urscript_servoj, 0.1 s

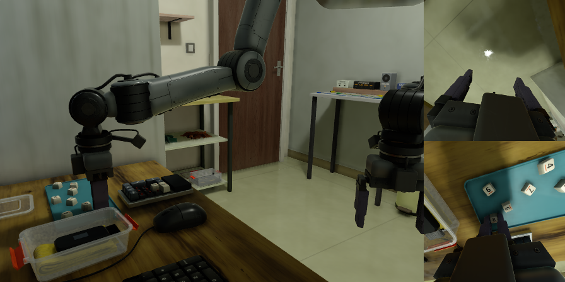R joints 12 9 42 70 20 -85 -13, 377 -578 21, 0 0 -100, -76 -65 0, 17. L joints -1 1 -44 90 8 -88 36, 321 -11 19, 0 0 -100, 0 -100 0, 94. Torso joints 516. Base. Camera 910 -208 308, -94 -23 -24, -23 97 -1
servoj([0.2180, 0.1613, 0.7310, 1.2193, 0.3422, -1.4860, -0.2262]) # right
rq_move(210) # right
servoj([-0.0249, 0.0188, -0.7650, 1.5745, 0.1367, -1.5434, 0.6286]) # left
rq_move(0) # left
set_torso([0.516])
set_base([0.000, 0.000, 0.0000])

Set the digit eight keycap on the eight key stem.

servoj([0.2016, 0.1607, 0.7166, 1.2707, 0.3524, -1.5285, -0.2227]) # right
rq_move(223) # right
set_base([0.000, 0.000, 0.0001])
